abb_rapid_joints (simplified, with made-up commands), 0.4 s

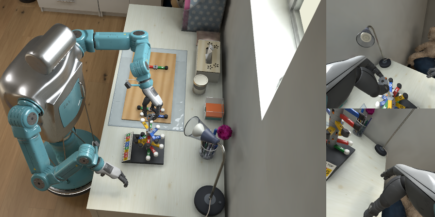R joints 29 27 -8 128 23 -103 22, 492 -263 118, 0 0 -100, 100 0 0, 96, tips 15 -12 123, 21 106 124, 4 106 125. L joints 101 25 -69 98 68 -74 73, 565 -5 314, -6 -42 -91, -99 14 0, 13, tips 15 -27 124, 15 -65 125, 7 -45 63. Torso joints 237. Base. Camera 877 -816 1630, -17 54 -82, 94 34 3
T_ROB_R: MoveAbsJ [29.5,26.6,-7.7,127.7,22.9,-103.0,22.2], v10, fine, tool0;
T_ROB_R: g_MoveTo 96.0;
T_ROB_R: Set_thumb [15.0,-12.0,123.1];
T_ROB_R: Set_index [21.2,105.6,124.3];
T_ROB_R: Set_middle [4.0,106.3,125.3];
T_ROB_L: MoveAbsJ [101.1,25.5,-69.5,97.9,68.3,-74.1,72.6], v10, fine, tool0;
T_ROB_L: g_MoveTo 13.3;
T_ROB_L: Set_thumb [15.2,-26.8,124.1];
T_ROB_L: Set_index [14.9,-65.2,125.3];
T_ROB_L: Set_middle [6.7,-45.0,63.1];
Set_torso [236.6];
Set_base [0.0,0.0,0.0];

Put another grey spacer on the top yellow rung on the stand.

T_ROB_L: MoveAbsJ [99.1,25.4,-70.4,98.9,66.0,-72.8,73.6], v50, fine, tool0;
T_ROB_L: g_MoveTo 0.0;
T_ROB_L: Set_thumb [16.5,-46.1,118.5];
T_ROB_L: Set_index [17.9,-45.4,118.5];
T_ROB_L: Set_middle [6.7,-45.1,63.0];
Set_base [-0.2,0.2,0.0];
